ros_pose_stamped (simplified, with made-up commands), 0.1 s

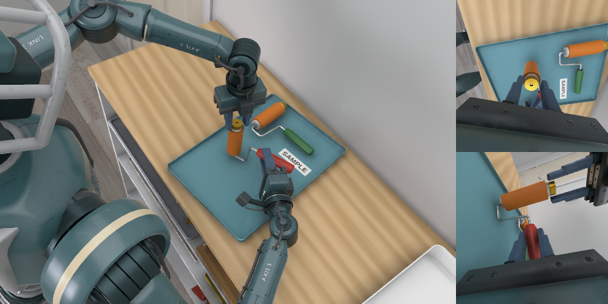R 519 -177 78, 67 74 -6, 7 1 100, 24. L 511 -85 144, 2 0 -100, 87 -49 1, 35. Base. Camera -28 -450 908, 48 34 -81, 64 -76 6
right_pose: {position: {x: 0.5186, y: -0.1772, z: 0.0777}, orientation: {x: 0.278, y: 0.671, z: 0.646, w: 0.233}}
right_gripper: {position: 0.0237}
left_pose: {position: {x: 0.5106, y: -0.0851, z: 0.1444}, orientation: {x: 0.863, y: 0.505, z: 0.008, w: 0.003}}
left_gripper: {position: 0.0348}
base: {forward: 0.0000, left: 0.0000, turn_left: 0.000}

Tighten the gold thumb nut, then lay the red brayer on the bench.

right_pose: {position: {x: 0.5185, y: -0.1772, z: 0.0779}, orientation: {x: 0.278, y: 0.672, z: 0.646, w: 0.232}}
right_gripper: {position: 0.0012}
left_pose: {position: {x: 0.5096, y: -0.0851, z: 0.1441}, orientation: {x: 0.712, y: 0.702, z: 0.006, w: 0.005}}
base: {forward: -0.0001, left: 0.0001, turn_left: 0.000}
